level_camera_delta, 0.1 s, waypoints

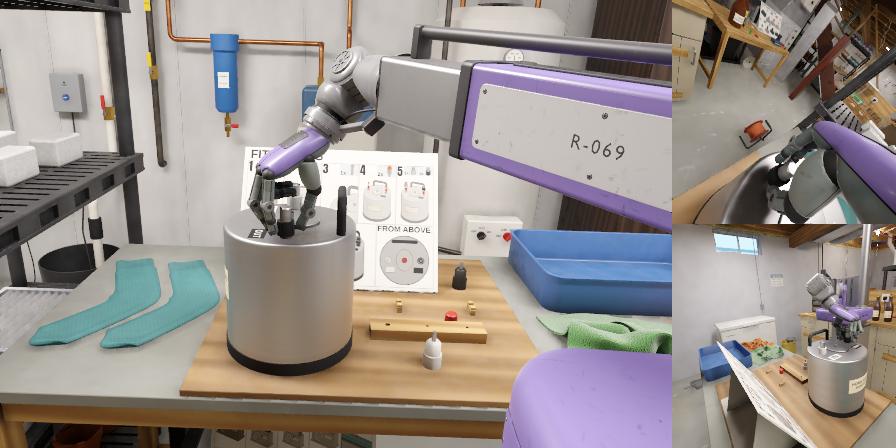R -64 240 706, 0 100 0, -92 0 -38, 29, tips 15 26 122, 24 69 123, 6 69 123, -9 31 78, -18 32 70. Base. Camera 490, 1 32 95, 100 -3 0

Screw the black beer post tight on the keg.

R500500500499501499492t500504500i500496500m500495500r500500500l500500500 B500500500
